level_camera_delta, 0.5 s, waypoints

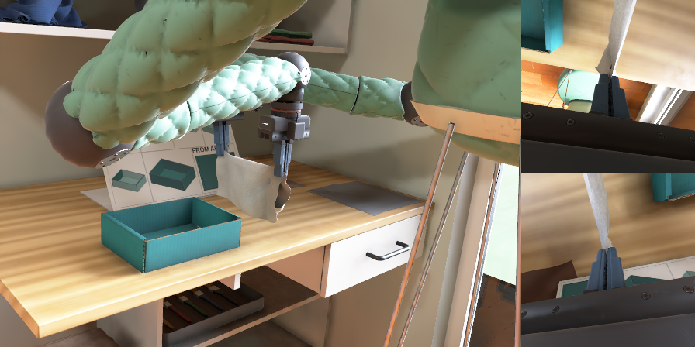R -76 267 1233, 11 99 -11, -75 0 -66, 2. L 64 268 1074, 0 100 0, 75 0 66, 3. Base. Camera 1221, 2 25 97, 100 -7 0

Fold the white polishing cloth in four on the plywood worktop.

R499506501500500500498 L501505499500500500502 B500500500
